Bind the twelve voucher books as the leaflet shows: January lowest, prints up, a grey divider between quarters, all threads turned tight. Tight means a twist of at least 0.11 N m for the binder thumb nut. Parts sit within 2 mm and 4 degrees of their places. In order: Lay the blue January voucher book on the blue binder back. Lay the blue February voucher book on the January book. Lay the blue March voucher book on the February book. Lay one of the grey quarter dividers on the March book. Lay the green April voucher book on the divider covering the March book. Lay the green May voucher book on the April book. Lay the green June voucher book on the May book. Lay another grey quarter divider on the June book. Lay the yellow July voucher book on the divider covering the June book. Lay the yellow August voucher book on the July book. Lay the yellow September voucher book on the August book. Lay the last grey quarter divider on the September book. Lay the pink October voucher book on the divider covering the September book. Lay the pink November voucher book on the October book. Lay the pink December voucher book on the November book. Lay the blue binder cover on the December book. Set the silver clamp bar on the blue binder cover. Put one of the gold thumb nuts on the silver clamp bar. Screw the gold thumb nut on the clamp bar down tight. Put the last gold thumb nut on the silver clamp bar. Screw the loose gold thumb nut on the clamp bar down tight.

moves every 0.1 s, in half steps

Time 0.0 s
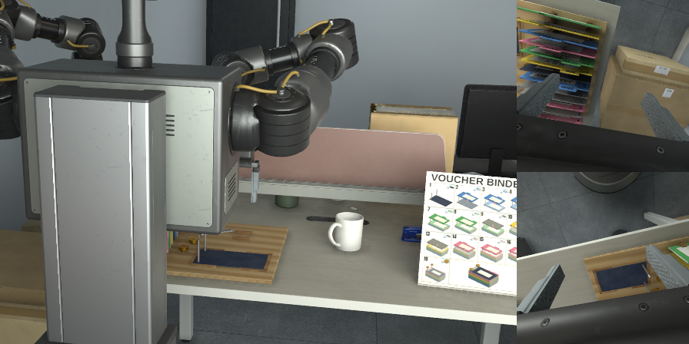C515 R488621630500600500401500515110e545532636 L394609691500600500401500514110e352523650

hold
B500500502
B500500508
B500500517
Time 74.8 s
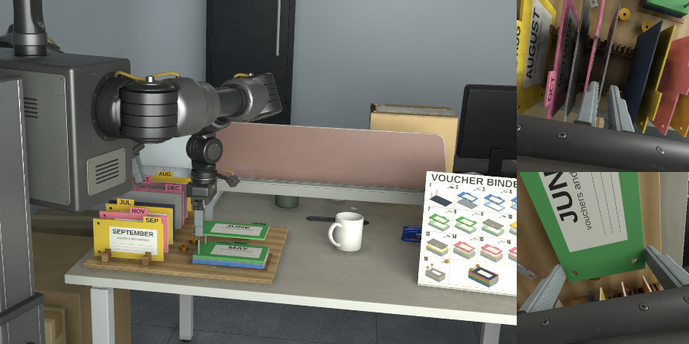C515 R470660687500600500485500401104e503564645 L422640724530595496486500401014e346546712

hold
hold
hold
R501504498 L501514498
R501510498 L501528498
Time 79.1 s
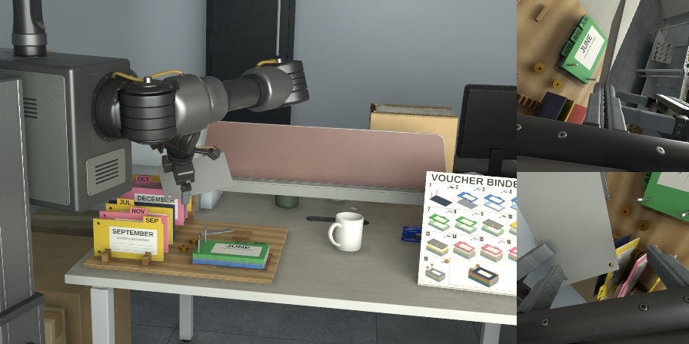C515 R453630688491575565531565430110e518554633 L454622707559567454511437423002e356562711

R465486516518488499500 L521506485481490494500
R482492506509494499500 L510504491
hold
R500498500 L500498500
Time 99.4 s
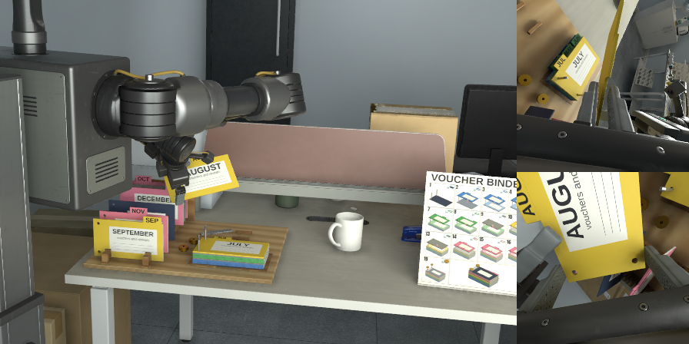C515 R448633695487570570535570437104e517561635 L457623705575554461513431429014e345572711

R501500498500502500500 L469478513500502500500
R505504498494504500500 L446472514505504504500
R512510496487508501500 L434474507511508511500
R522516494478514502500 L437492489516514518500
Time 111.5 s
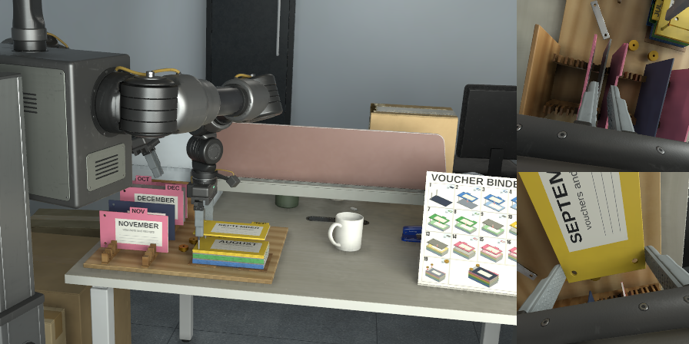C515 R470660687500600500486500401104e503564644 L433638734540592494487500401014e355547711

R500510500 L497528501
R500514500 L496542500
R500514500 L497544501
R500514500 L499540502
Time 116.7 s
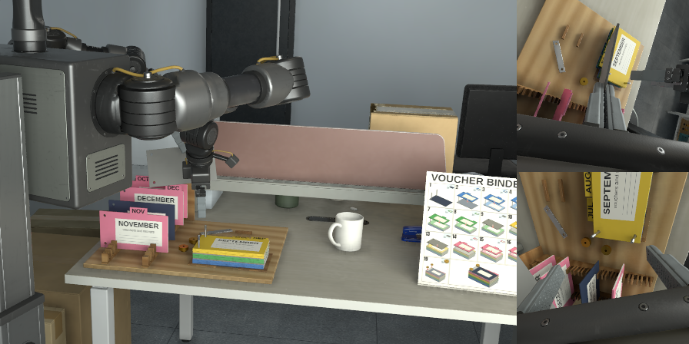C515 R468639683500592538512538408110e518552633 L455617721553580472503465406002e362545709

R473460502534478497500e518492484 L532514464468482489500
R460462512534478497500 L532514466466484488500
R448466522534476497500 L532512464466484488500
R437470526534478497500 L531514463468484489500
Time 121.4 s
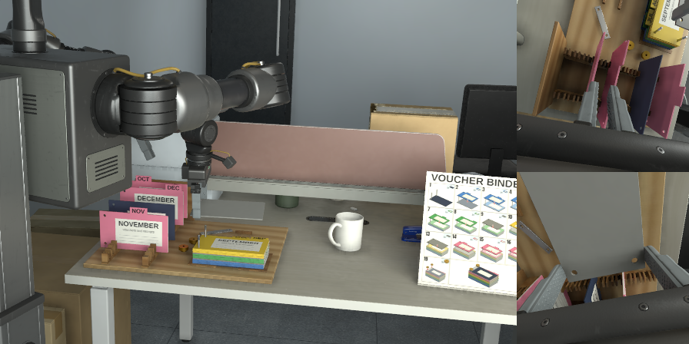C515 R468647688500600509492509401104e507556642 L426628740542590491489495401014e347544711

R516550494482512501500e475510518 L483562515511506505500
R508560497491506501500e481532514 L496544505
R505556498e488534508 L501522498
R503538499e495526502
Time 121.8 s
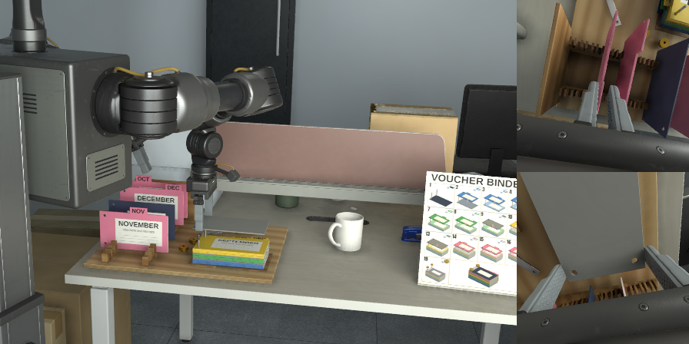C515 R470658687500600499486499401104e503561644 L424637742540591494486500401014e348548712

R501518498
hold
hold
hold
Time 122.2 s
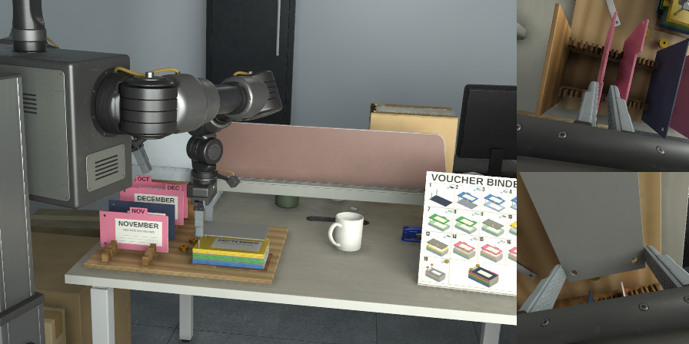C515 R470660687500600500486500401104e503563644 L424637741540591494486500401014e348548712

R500504500 L499514502
R500510500499500497500 L499528502
R500514500 L500542500
R500514500 L500544500
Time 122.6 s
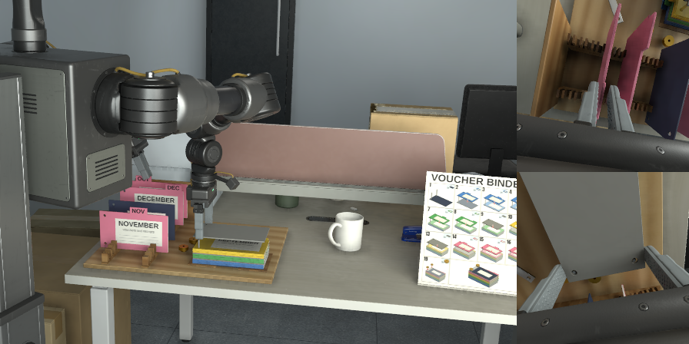C515 R470662687501600500486500401104e502564645 L424643742540591494486500401014e348551712

R500514500 L500540500
R500514500 L500530500503500499486
R500512500 L500518500
R500510500
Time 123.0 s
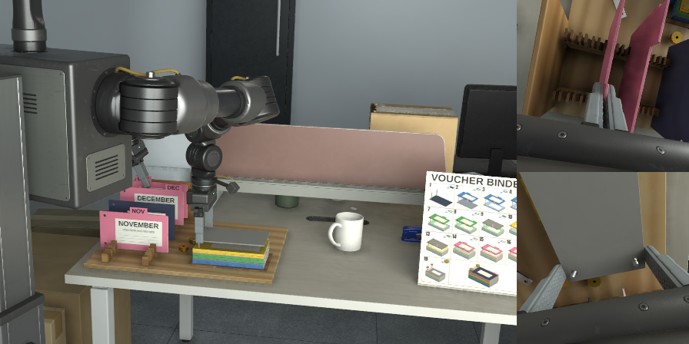C515 R470665687501600499486500401104e501566645 L424648742540591495486501401003e349556712

R500506500
hold
hold
R500500500
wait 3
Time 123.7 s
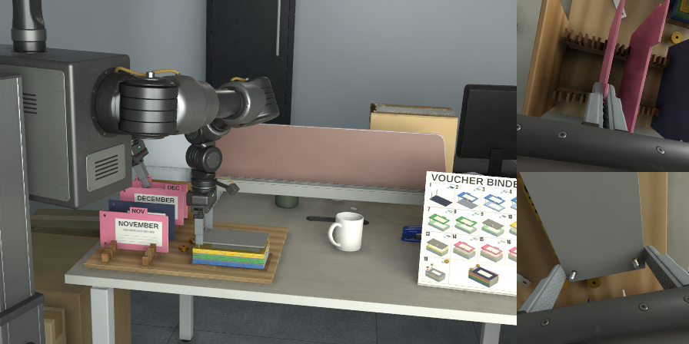C515 R470666687501600500486500401104e501566645 L424648742540591495486501401003e349556712

R500508500 L500484500
R500516500 L500462500
R500520500 L502438501
R500516500500502500510 L503428499
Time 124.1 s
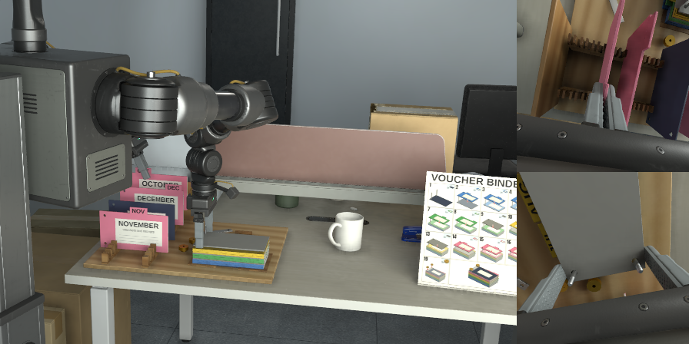C515 R470669687501600500486500401104e501568645 L424640742540591495486501401003e348552712

R499510497 L505424498
R499500497500500500500 L507424499
R500478500 L509426499
R500454500 L510426498
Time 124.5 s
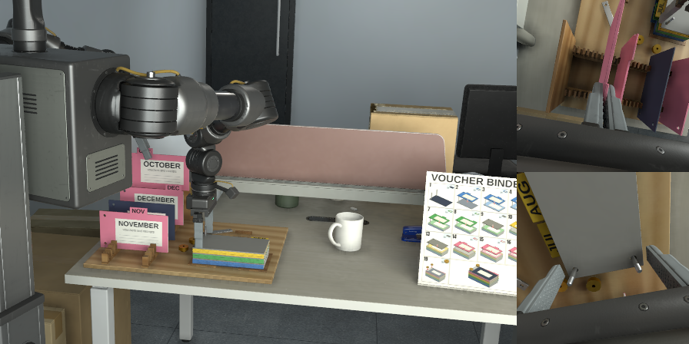C515 R470667687501600500486500401110e501568645 L425625742540591495486501401003e347542711

R497428501504498500500 L513426495498498499500
R491412501511494500500 L518426488494498498500
R484424502520486498500 L527448472484492496500
R474446504528480496500 L539472458475488492500
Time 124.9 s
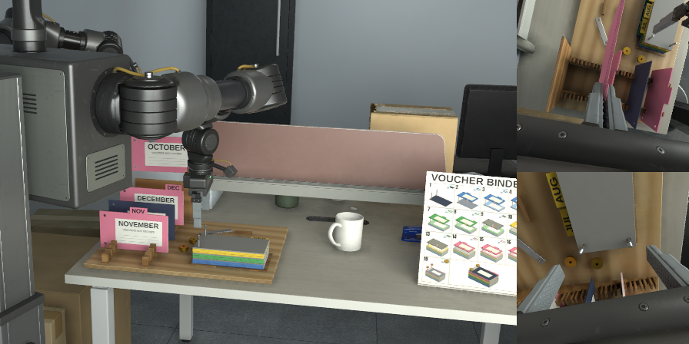C515 R468652687502599510492510401110e506558643 L430613738543590490490494401003e348535710

R471462507532478496500e518472488 L543500449469484491500
R470464509533478499500 L546514446468484489500e504534506
R472464506533478499500 L545522443466484488500
R470460505534478497500 L545520443466482488500
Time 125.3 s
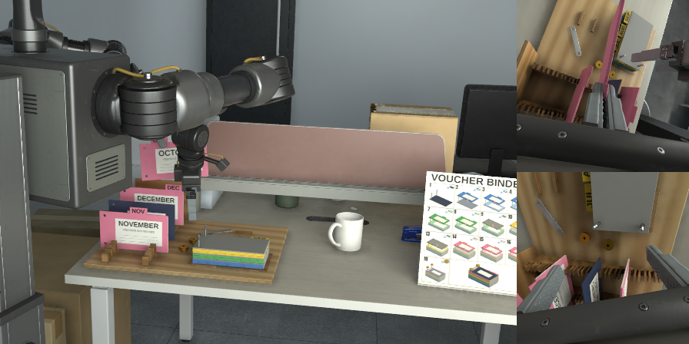C515 R462644689500594533508533406110e510553640 L439615727551583475500472404003e349541711

R470460505532478496500 L544520442466482488500
R467460506534478497500 L543518444466482488500
R469460507534478497500 L545518445466484488500
R468460504534478497500 L546518446466484488500
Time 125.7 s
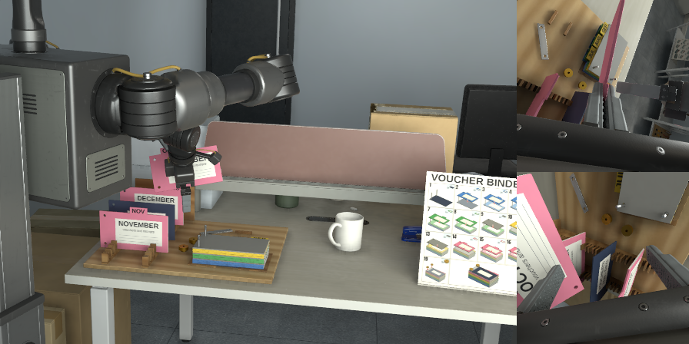C515 R455636690496584554523554419110e513552638 L448619715561571464508449414003e349553712

R470458505534478497500 L546520446468484489500
R471460503531478498500 L541518448468484489500
R475468503525482497500 L533514457473486491500
R482478501518488499500 L523508471482490492500
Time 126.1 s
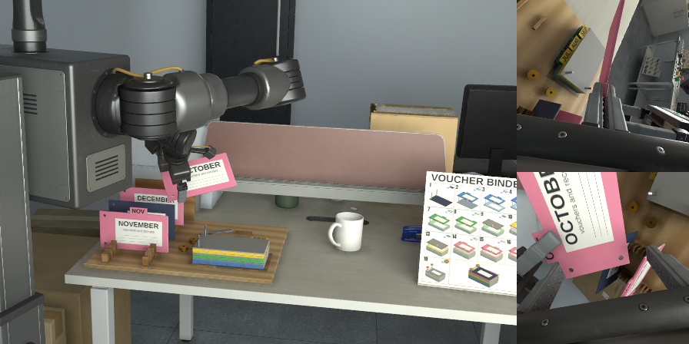C515 R450629690489572569534568435110e516554635 L456623706569559457513432427003e349566712

R489488500511492500500 L512504486491494496500
hold
R500500500500500500500
L501498498
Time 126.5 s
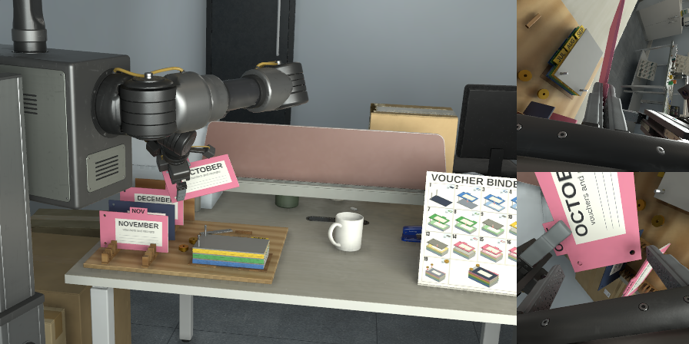C515 R449628691487570571536570438110e518555634 L457623705570557457513430429003e349569711

hold
hold
R499512508500498500500
R497524518e500522500
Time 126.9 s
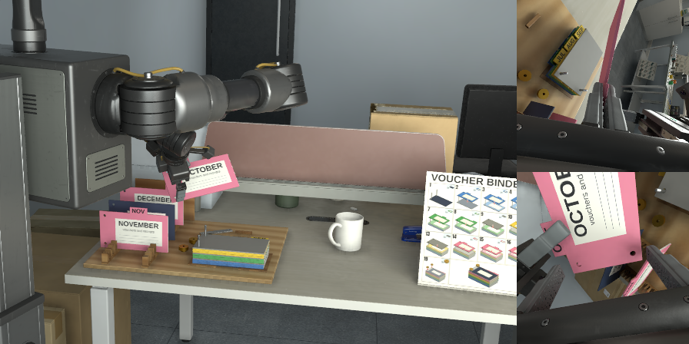C515 R449629692487570570536569438110e517556634 L457623705570557457513430429003e349569711

R497526518
R496516516
R499510508
R498504504
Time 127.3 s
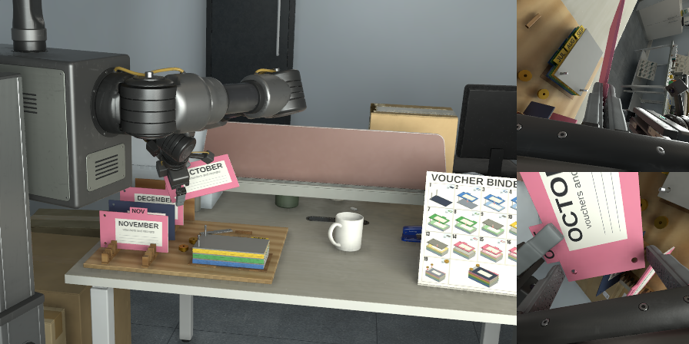C515 R448633694487570570536569438110e517559635 L457623705570557457513430429003e349569711

hold
hold
R500500500500500500485
hold
hold
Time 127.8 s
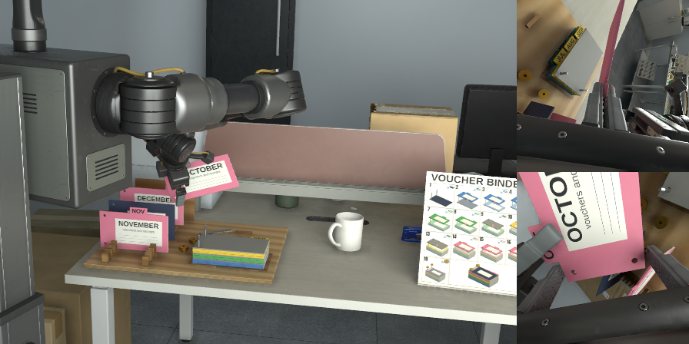C515 R448633695487570570536570438105e517560635 L457623705570557457513430429003e349569711

hold
L500500500500500500511
hold
R500500500
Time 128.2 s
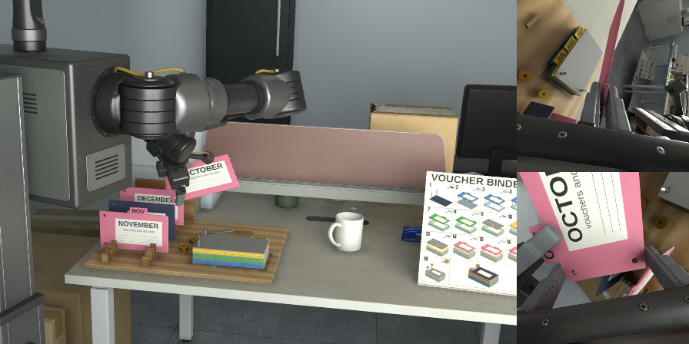C515 R448633695487570570536569438104e517560635 L457623705570557457513430429014e349569711

hold
L497496501
L485486509
L469476517502502501500
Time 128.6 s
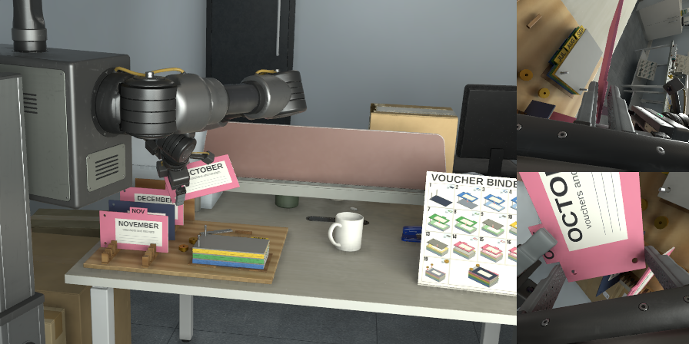C515 R448633695487570570536569438104e517560635 L456622705570557457513430429014e348568711

R505504498493504501500 L447472519507506505500
R512508496487508501500 L432476513513510510500
R522514494478514502500 L437492495520514515500
R528520490471520503500 L450512479526518520500
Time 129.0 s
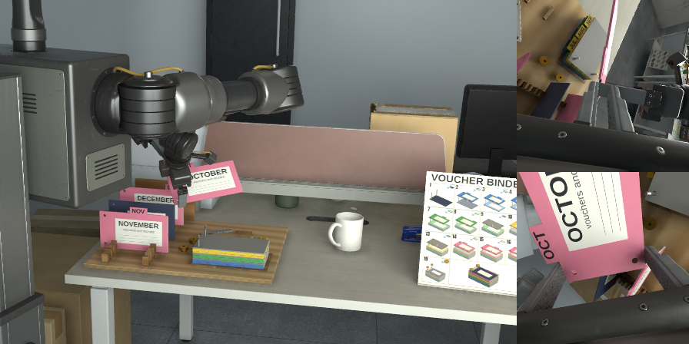C515 R451635694490577563530562428104e516557636 L443619707562566459512439421014e341560713

R533524488466524503500 L458524470528520522500
R535524489467524501500 L461524469528520522500
R533524488467522501500 L458524470528520522500
R531522489464522502500 L456522471530520521500
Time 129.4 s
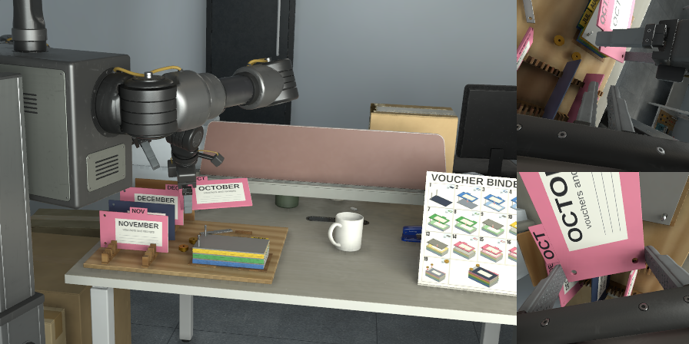C515 R458640691497590544516543411104e512554639 L435623701546582466508458410014e342552713

R531520489466522503500 L458522472530520521500
R533520488466522503500 L458522472528520520500
R534522486466522503500 L458522472528520522500
R531522487467522501500e479496515 L460520472528518522500
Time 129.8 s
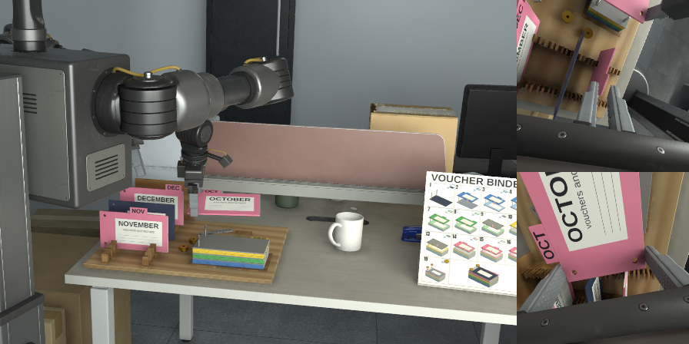C515 R464644689500597523502523403104e510554640 L427628696531592477501476403014e346545712

R529522488467522501500 L460520472528518522500
R526526489469522502500 L459524474528520522500
R521542491476516501500 L462540478526518520500e548488490
R513558495487508501500 L469558481522516516500e550506490
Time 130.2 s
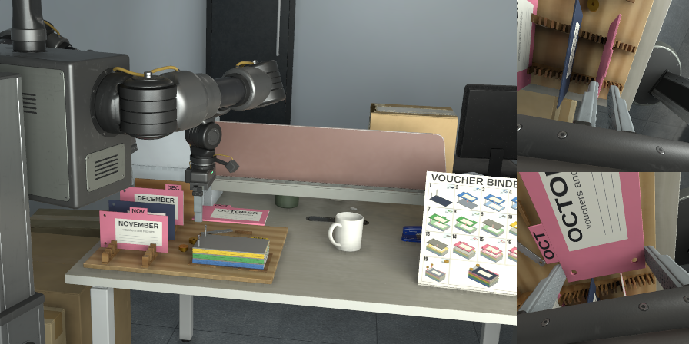C515 R469650687500600502487502401104e505556644 L419633691515599493490495401014e354540710

R506560496494504500500 L479562487513510510500e536528496
R503548499 L492554494507504505500e522536500
R500528500 L496534498e511524500
hold
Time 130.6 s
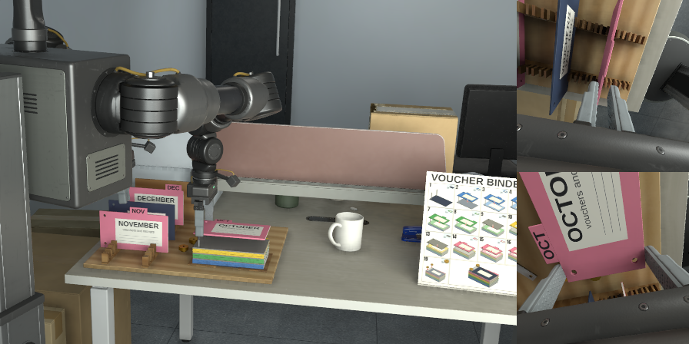C515 R470660687500600499486499401104e503563644 L417644689510599499486500401014e359545709

hold
hold
L501500498
R499502502 L502508501
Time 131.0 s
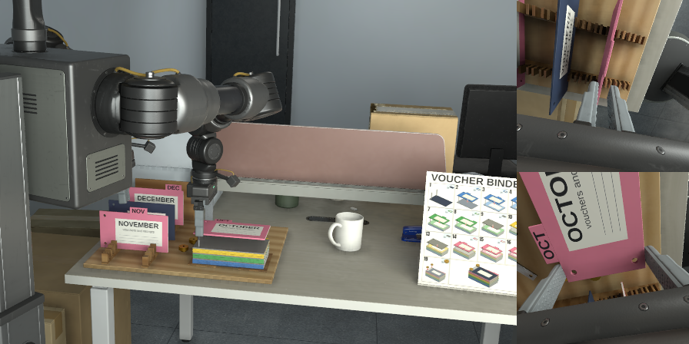C515 R470660687500600500486500401104e503563644 L417644689510599499486501401014e359545709

R497508501 L502522501
R497512501 L502534501
R500514500 L501542498497500501500
R500516500 L501542498
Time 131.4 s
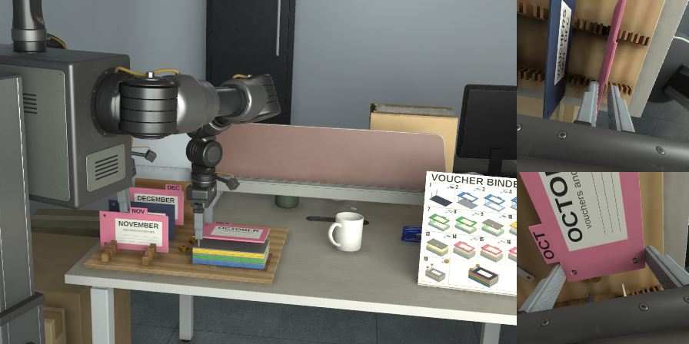C515 R470663687500600500486500401104e502565645 L417651689510599498486499401014e361550710

R500516500 L500536500500500500500
R500514500 L500524500503500499486
R501512498 L498512499
R501508498 L498502499500500500500
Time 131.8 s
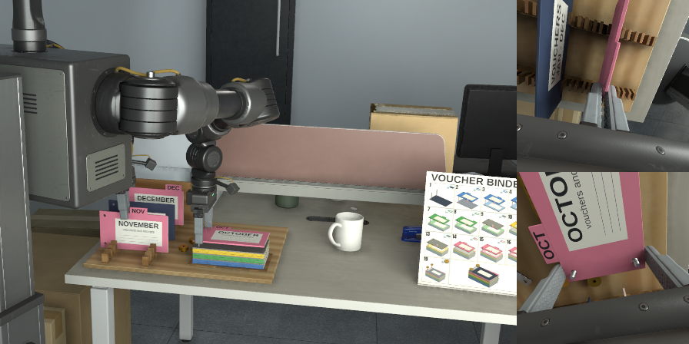C515 R470666687500600500486500401104e502567645 L417656689510599499486500401003e361555710

hold
R500500500
hold
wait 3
R500512500 L501478498
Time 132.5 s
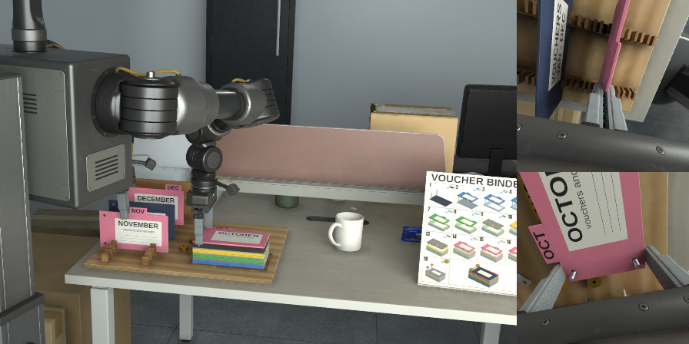C515 R470666687500600500486500401104e502567645 L417655689510599498486500401003e361554710

R500522500500500500510 L501452498
R499518497 L498420499
R499502497 L496398500
R500478500 L491384501
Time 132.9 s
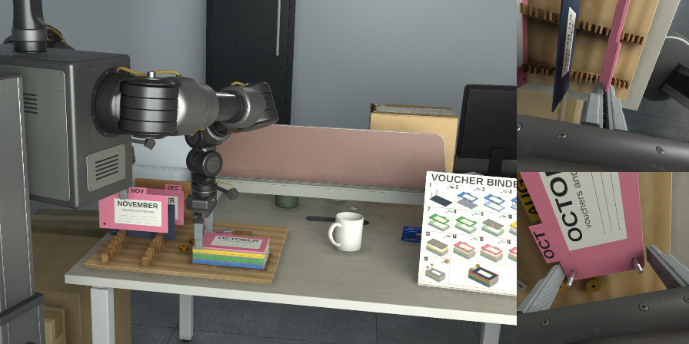C515 R470669687500600499486499401110e501569645 L416638689510599499486500401003e359544709

R500454500 L487382501e470408488
R498428499504496500500 L486384503498498499500e463408485
R498414495512492498500 L490388504494498500500
R498422490520486498500 L495424513484492496500
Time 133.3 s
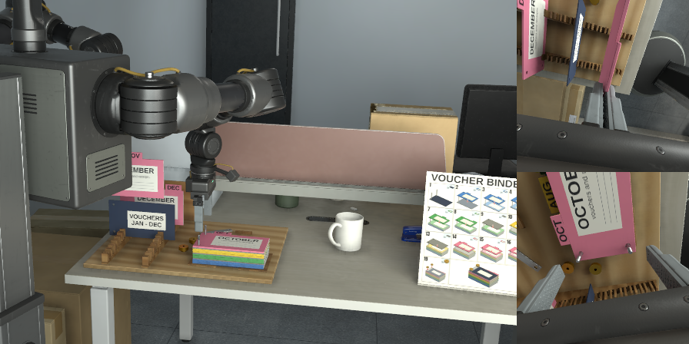C515 R469654686501600505489505401110e505561643 L414615690511599496487497401003e351526707

R498442488528482496500 L501466524473486491500
R498452490531478498500 L506500533466482488500
R495456491533478499500e545472465 L509518536466482488500
R494454489534478497500 L509526536465482490500
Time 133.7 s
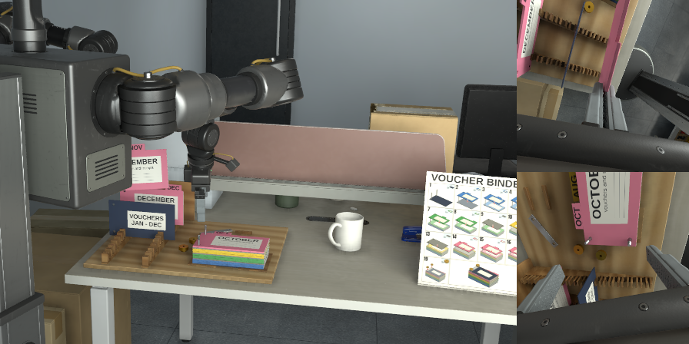C515 R469644684500596528504528404110e515554636 L415615697520595476498475403003e342531709

R489454489534478497500 L510524532466482488500
R481456494532478496500 L514520530466482488500
R472460504532478496500 L523520529466482488500
R460464514534478497500 L549520527466482488500
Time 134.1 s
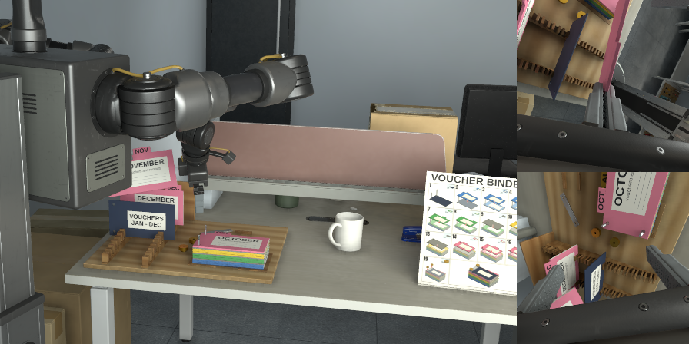C515 R465636683498588547518546413110e520551631 L418619702530586459506455411003e338542712

R450468520534478497500 L578518522468484489500
R442470526534478497500 L606512511475486492500
R439474527531480498500e483518515 L616508503482488492500
R448478522525482497500 L620506498483490493500
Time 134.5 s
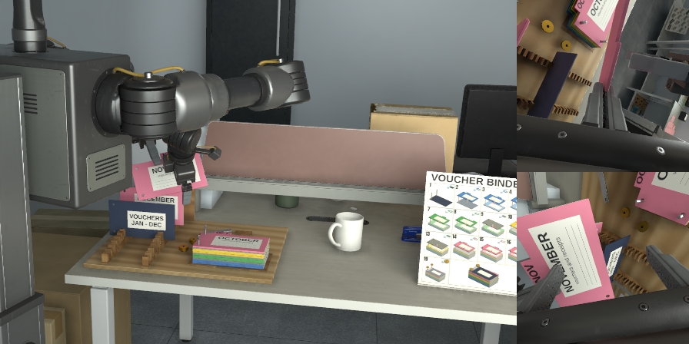C515 R453629689490574567532566432110e519554633 L440622705541573446511437423003e353552711

R463484517518488499500 L614506497485492494500
R478490510511494500500 L594504498489494495500
L568502498493494497500
L538500498
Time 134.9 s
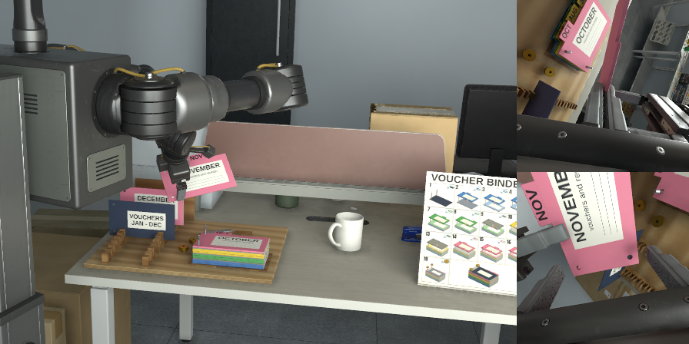C515 R449628691488570571535570438110e517556634 L457623705545568442513431429003e372557706

hold
R496500498
hold
hold
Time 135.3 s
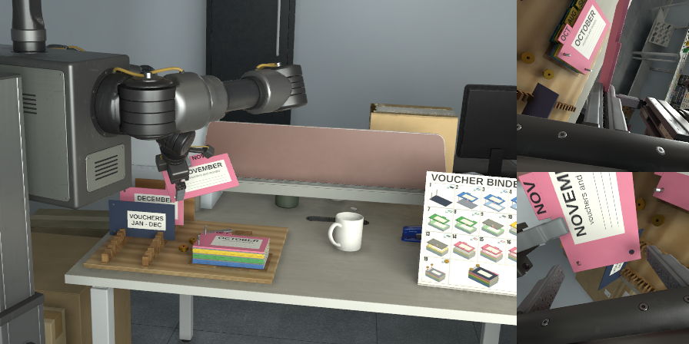C515 R449628691488570571535570438110e517556634 L457623705545568442513431429003e374557705

hold
R501512509500498500500
R497522518
R498524521
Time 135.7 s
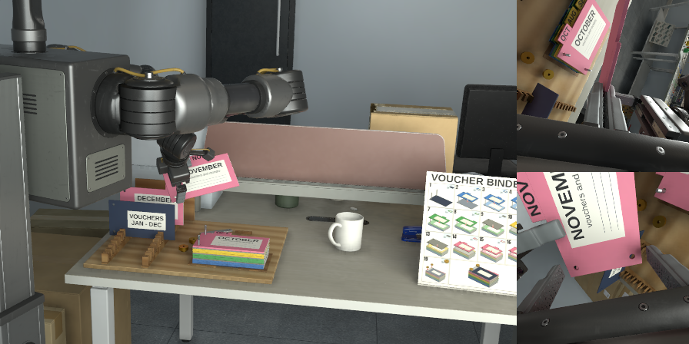C515 R449631693487570571536570438110e518559634 L458623705545568442513431429003e374557705

R498516516 L500500500498500499500
R498508510
R498504504
hold
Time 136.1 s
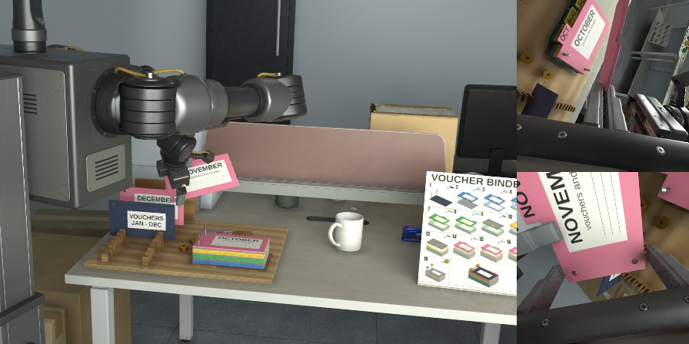C515 R448632695487570571536570438110e518562634 L458623705545567442513430429003e374557705

R500500500
hold
R500500500500498500485
hold
hold
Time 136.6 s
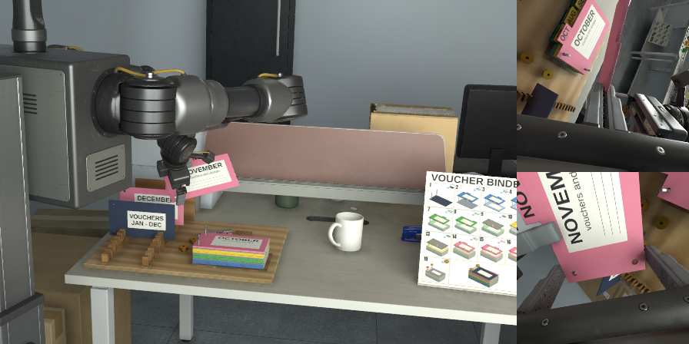C515 R448632695486570571536570438104e518562633 L458623705545567442513430429003e374557705

hold
L500500500500500500511
hold
hold
hold
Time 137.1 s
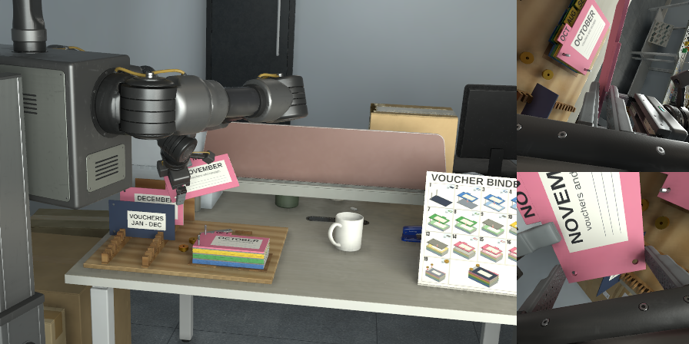C515 R448632695486570570536570438104e518562633 L458623705545567442513430429014e374557705

L498498499
hold
L495492507
L487482516
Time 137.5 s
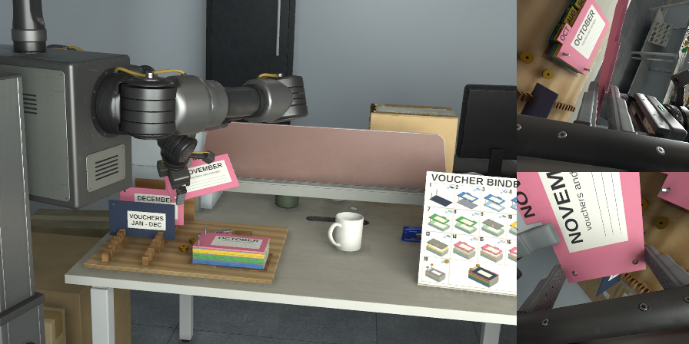C515 R448632695486570570536570438104e518562633 L457623705545567442513430429014e374557705

R503502499498502499500 L474468532504502500500
R508506497491506501500 L457460547511504500500
R515512495482512501500 L447470549519508501500
R523518492473518502500 L447496539528510501500
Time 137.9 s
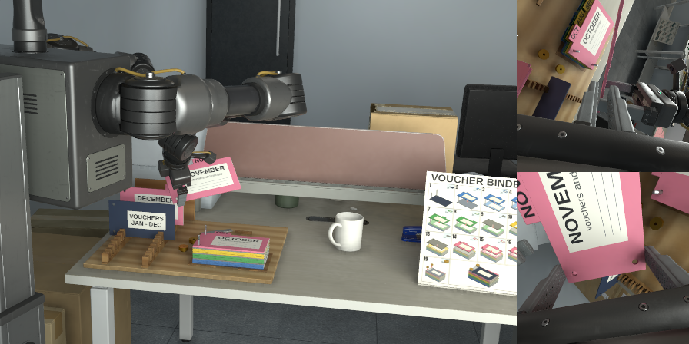C515 R450634694488574567533566433104e517560635 L450616713544571445511436424014e369549707

R532522490469522502500 L451516529532514500500
R535524489467524501500 L452522526534514501500
R533524488464524502500 L454520526536514502500
R533524488464524502500 L454520528536514502500
